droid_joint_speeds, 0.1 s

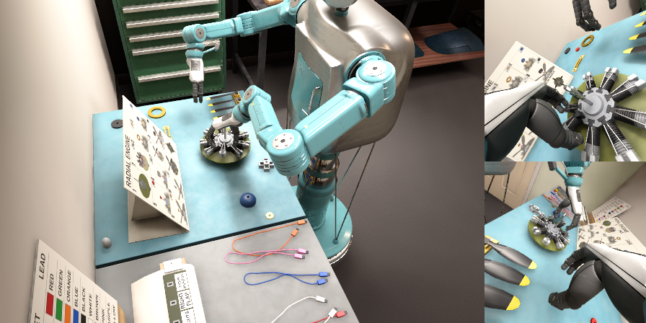R joints 41 51 -35 101 86 -75 -45, 455 -241 113, 0 0 -100, 26 97 0, 52, tips 15 13 124, 21 80 126, 4 80 125. L joints 76 23 -97 118 29 -82 77, 424 23 85, 5 9 -99, -93 37 -1, 59, tips 17 -10 125, 22 -87 126, 4 -80 125. Torso joints 335. Base. Camera 627 931 962, -20 -66 -72, -96 27 2

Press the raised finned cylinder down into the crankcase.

[0.00, 0.00, 0.00, 0.01, 0.00, 0.00, 0.01, 0.46, 0.000, 0.000, 0.000, 0.000, 0.000, 0.000, 0.000, 0.000, 0.000, 0.06, 0.09, 0.14, -0.02, 0.11, 0.24, 0.01, 0.45, 0.000, 0.000, 0.000, 0.000, 0.000, 0.000, 0.000, 0.000, 0.000, -0.001, 0.000, 0.000, 0.00]
